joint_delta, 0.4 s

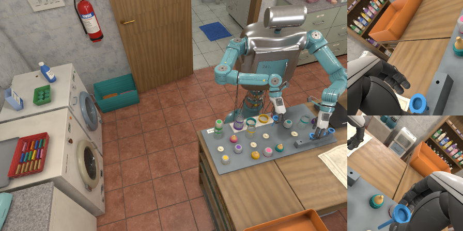R joints 97 33 -85 104 58 -80 67, 550 -101 1057, 0 0 -100, 100 10 0, 27, tips 16 25 124, 21 68 125, 4 66 125. L joints 71 24 -57 84 45 -76 31, 616 113 985, -1 0 -100, -95 30 1, 47, tips 15 -16 124, 21 -77 125, 4 -78 125. Torso joints 321. Base. Camera 1315 -613 2063, -64 -5 -76, 3 100 -9

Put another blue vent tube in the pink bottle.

R526678518660539458521485t500503499i500499499m500498499 L497498498494495508500501t500500500i500500500m500500500
